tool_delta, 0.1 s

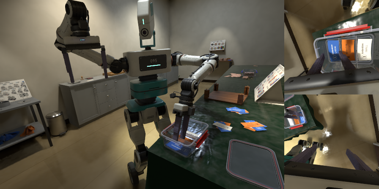R -236 87 576, 0 100 0, -93 0 -37, 128. L 150 407 551, -23 95 -23, 67 32 66, 62. Base. Camera 464, -2 30 95, 100 8 0

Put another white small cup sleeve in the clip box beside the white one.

L500501485 B500500500
